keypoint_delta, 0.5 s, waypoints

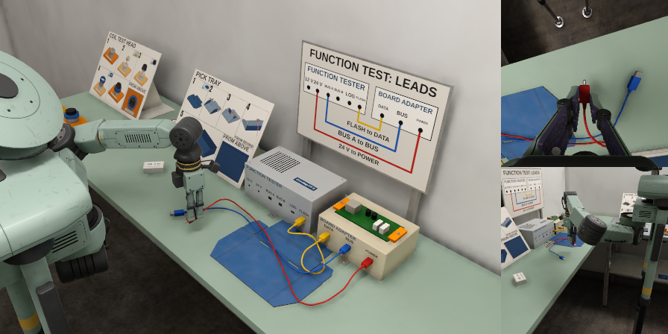R -158 826 1074, 2 100 -3, -46 3 89, 16. Base. Camera 909, 0 53 85, 100 0 0

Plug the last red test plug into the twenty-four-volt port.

R514474500524495568567483542 B500500500
